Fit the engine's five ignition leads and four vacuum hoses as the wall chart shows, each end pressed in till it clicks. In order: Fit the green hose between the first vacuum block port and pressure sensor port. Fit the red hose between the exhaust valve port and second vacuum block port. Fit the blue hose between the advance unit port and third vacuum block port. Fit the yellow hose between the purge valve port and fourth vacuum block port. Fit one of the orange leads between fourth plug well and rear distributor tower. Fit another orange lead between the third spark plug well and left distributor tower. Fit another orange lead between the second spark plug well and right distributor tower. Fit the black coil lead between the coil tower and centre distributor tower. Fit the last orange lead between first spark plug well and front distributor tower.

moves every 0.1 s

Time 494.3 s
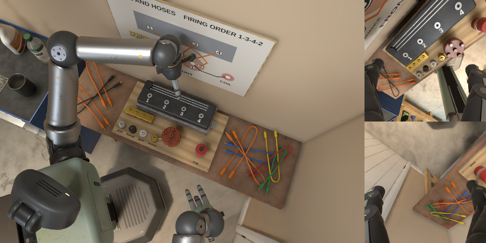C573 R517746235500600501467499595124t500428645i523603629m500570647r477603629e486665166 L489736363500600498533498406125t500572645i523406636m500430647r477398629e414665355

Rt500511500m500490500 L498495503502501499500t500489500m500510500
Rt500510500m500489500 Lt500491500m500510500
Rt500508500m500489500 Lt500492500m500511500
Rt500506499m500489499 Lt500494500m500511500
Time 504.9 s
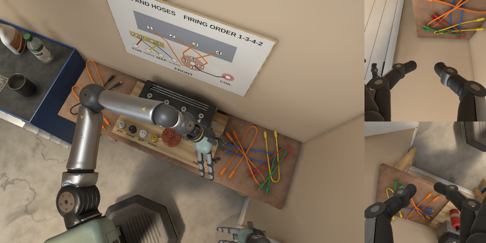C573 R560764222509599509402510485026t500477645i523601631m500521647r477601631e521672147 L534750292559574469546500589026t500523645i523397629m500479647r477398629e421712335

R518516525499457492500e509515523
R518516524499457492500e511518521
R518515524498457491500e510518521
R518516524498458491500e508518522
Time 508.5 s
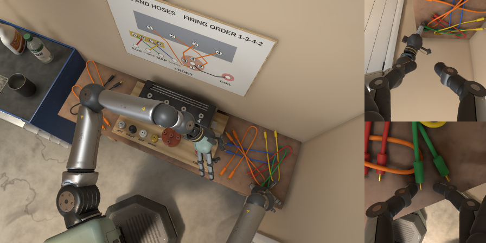C573 R591823259521596518573497431022t500479645i523601631m500519647r477601631e527729191 L534750293559574469546500589026t500523645i523397629m500479647r477398629e421712335

R493503504i500503497r500503497
R491503508
R489503510t500497501i500501499r500501499
R489502510
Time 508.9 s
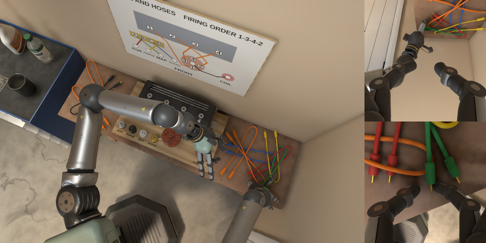C573 R588823263521596518572497431019t500483644i523603629m500520647r477603629e525730194 L534750292559574469546500589026t500523645i523397629m500479647r477398629e421712335

R490501508t500494502
R493495504t500493502
R497486500t500492502
R507474498t500496501
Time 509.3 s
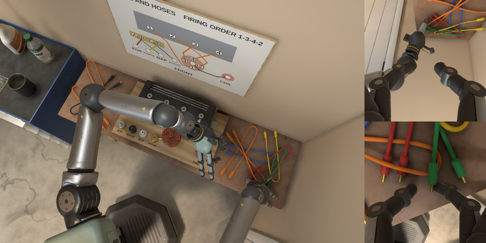C573 R587820265521596518573497431025t500477645i523603629m500520647r477603629e524728195 L534750293559574469546500589026t500523645i523397629m500479647r477398629e421712335

R514468497t500500499
R518468497t500502500
R516474497
R509484498t500501500
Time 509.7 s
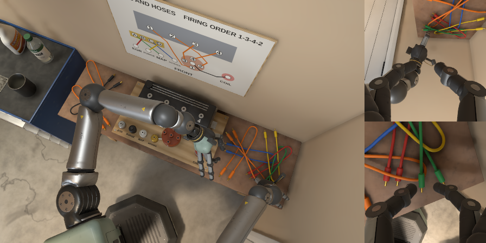C573 R595807265521596518573497431024t500478645i523603629m500520647r477603629e521727199 L534750292559574469546500589026t500523645i523397629m500479647r477398629e421712335

hold
hold
R498499497
hold
R497501496500501500500
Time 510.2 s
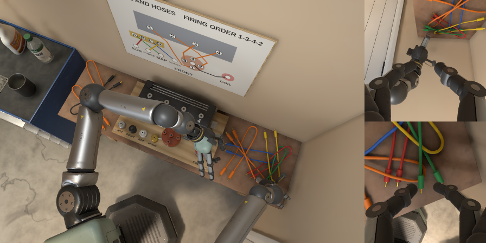C573 R595807265521596518572497431024t500479645i523603629m500520647r477603629e520728200 L534750292559574469546500589026t500523645i523397629m500479647r477398629e421712335

R491509491500503500500
R486517487500505500500
R486520487500505500500
R489520490500505500500
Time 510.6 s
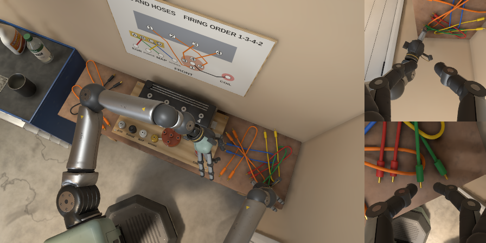C573 R591815261522596517568497427024t500479645i523603629m500520647r477603629e525725194 L534750292559574469546500589026t500523645i523397629m500479647r477398629e421712335

R493518494
R497517497
R498515498
R498511499
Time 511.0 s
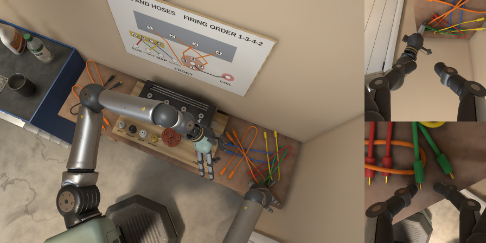C573 R590822260522596516567497425024t500479645i523603629m500520647r477603629e526729193 L534750293559574469546500589026t500523645i523397629m500479647r477398629e421712335

R497506501
R494502505
R491502509
R490502511
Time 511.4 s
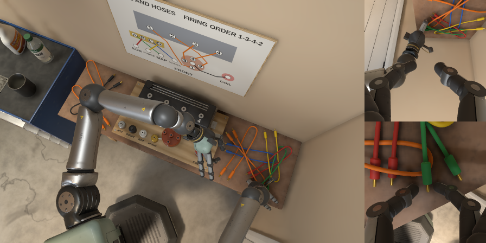C573 R588823263522596516566497425021t500481644i523603629m500520647r477603629e523731196 L534750292559574469546500589026t500523645i523397629m500479647r477398629e421712335

R490502510t500497501
R491501508t500496502
R494495503t500495502
R497486500t500494502
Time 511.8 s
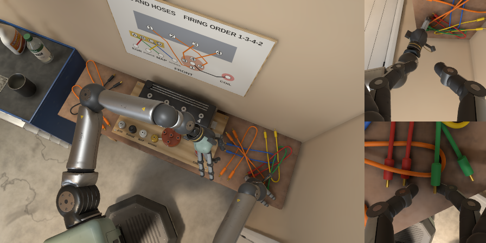C573 R585822267522596516567497425023t500479645i523603629m500520647r477603629e521732199 L534750293559574469546500589026t500523645i523397629m500479647r477398629e421712335

R506474497t500497501
R514466495t500499500e492497509
R518466496t500501500e488503513
R515472496e491503510
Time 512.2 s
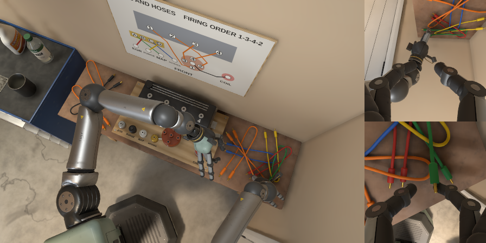C573 R592809266522596516567497425024t500478645i523603629m500520647r477603629e519729201 L534750292559574469546500589026t500523645i523397629m500479647r477398629e421712335

R508483497e496501504
R502494497e499502501
Re499503501
hold
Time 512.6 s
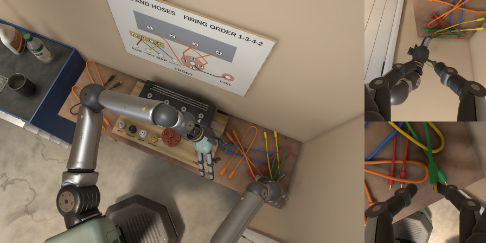C573 R594806266522596516567497425024t500479645i523603629m500520647r477603629e518729202 L534750292559574469546500589026t500523645i523397629m500479647r477398629e421712335

hold
hold
hold
R497499496
hold
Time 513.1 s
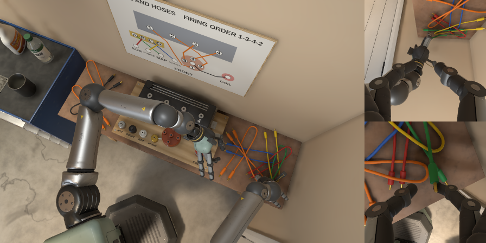C573 R594807266522596516567497425024t500479645i523603629m500520647r477603629e518729202 L534750293559574469546500589026t500523645i523397629m500479647r477398629e421712335

hold
hold
R498506497t500499500m500501500
R498514496
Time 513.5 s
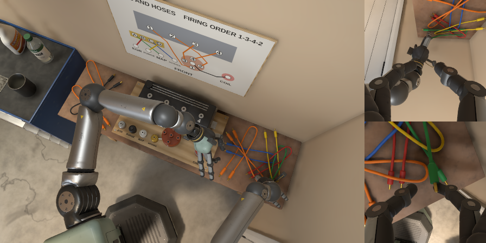C573 R594808266522596516567497425024t500479645i523603629m500520647r477603629e518729202 L534750292559574469546500589026t500523645i523397629m500479647r477398629e421712335

R499517495
R500515493
R501511493501500500500
R502507492e501511499
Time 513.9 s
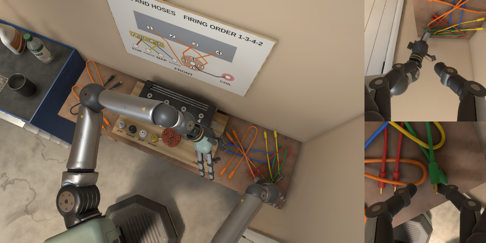C573 R594815265522596516567498425025t500478645i523603629m500521647r477603629e519733201 L534750292559574469546500589026t500523645i523397629m500479647r477398629e421712335

R501503493
hold
hold
hold
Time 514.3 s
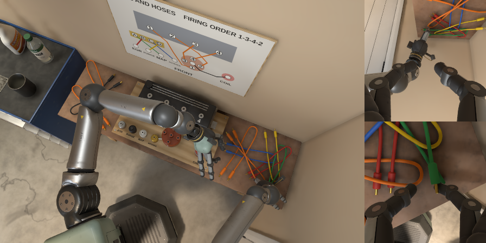C573 R595816264522596517567498425026t500478645i523603629m500521647r477603629e519734201 L534750292559574469546500589026t500523645i523397629m500479647r477398629e421712335

hold
hold
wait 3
R497499497
R494499496 B503500500
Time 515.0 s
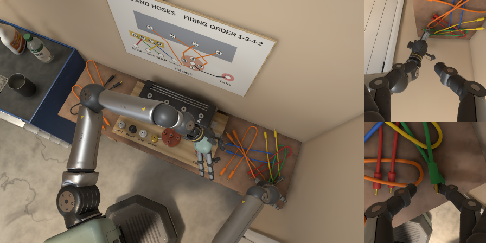C573 R595816264522596517567498425026t500478645i523603629m500521647r477603629e519734201 L534750292559574469546500589026t500523645i523397629m500479647r477398629e421712335

R491499494 B507500500
R490499492 B511500500
R488500492 B512500500
R487499493 B513500500
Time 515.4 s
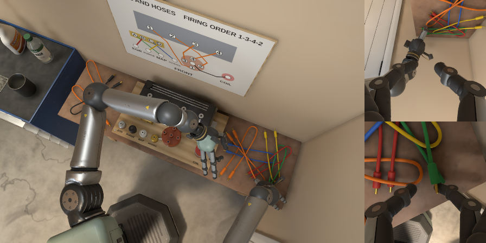C573 R595816263522596517566498425026t500478645i523603629m500521647r477603629e528727196 L538750294559574469546500589026t500523645i523397629m500479647r477398629e425712337

R487498494 B512500500
R488498494 B510500500
R491498495 B507500500
hold
